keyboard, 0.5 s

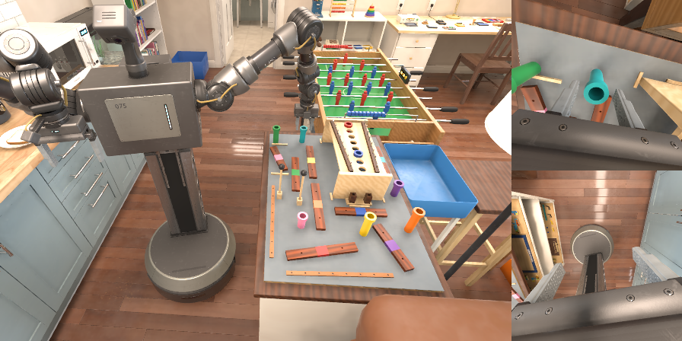R -487 485 582, 0 100 0, -99 0 -17, 110. L 238 767 1164, 0 100 0, 100 0 -6, 56. Base. Camera 866, 0 67 74, 100 0 0

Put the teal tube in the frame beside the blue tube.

L> x25
